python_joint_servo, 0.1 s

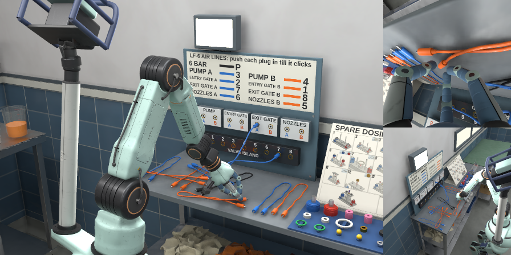R joints -8 16 129 -99 22 46, 464 -21 892, 49 -28 -82, 56 83 5, 16, tips 0 -32 146, 7 3 146, -8 4 147. Torso joints 230. Base. Camera -728 -995 1677, 67 67 -32, 70 -71 -3
arm.servo_j([-0.136, 0.277, 2.252, -1.729, 0.377, 0.808])
arm.gripper.move(0.016)
arm.move_thumb(0.000, -0.032, 0.146)
arm.move_index(0.007, 0.003, 0.146)
arm.move_middle(-0.008, 0.004, 0.147)
torso.move(0.230)
base.move(0.000, 0.000, 0.000)

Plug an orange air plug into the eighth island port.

arm.servo_j([-0.134, 0.300, 2.255, -1.794, 0.384, 0.882])
arm.gripper.move(0.015)
arm.move_thumb(0.000, -0.033, 0.146)
arm.move_index(0.006, 0.003, 0.145)
arm.move_middle(-0.007, 0.004, 0.147)
